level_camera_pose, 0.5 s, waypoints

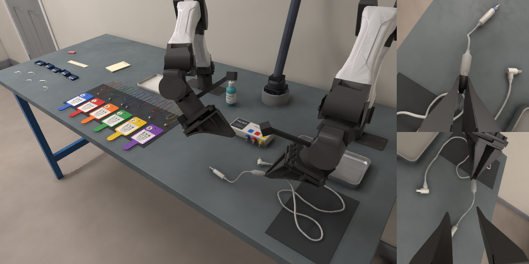R 53 450 602, 54 67 -50, -10 -54 -84, 39. L 141 511 511, -46 88 14, 30 1 95, 12. Camera 1387, -4 59 80, 100 7 0
R513612400554567450490446416039 L535628378454588514530501595012

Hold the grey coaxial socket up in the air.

R525619392556558441471447420039 L535627380453587516532499595007
